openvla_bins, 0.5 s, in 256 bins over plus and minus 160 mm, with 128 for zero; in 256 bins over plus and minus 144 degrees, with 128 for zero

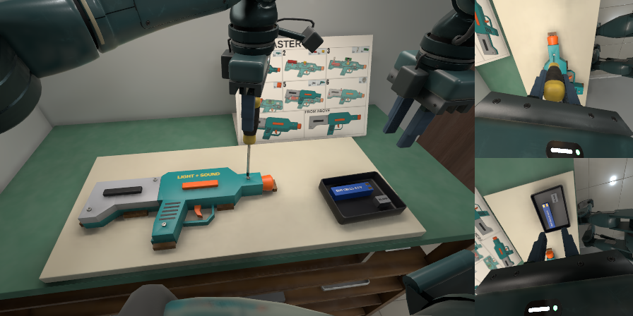R 279 -43 394, 0 73 68, 13 68 -72, 30. L 22 -73 417, 0 73 69, -21 67 -71, 29. Base. Head -19 43. Camera 460, 0 -73 -68

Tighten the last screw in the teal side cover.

128 128 128 128 128 128 69 128 129 127 128 88 90 1 128 128 128 128 128
